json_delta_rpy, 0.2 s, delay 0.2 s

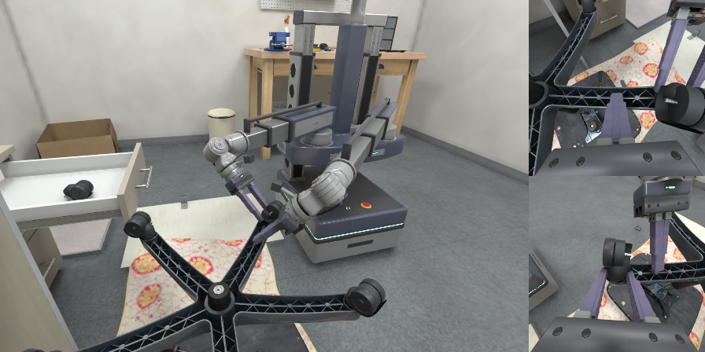R 470 -540 496, 55 49 -67, 66 -75 0, 35. L 556 -580 481, -34 -58 -74, -87 50 0, 0. Camera 1096 -730 956, -85 26 -45, 28 96 2

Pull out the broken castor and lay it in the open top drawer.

{"right": {"position": {"x": 0.7, "y": 0.0, "z": 3.1}, "rotation": {"roll": 1.2, "pitch": -1.2, "yaw": 0.0}, "grip": 0.00}}
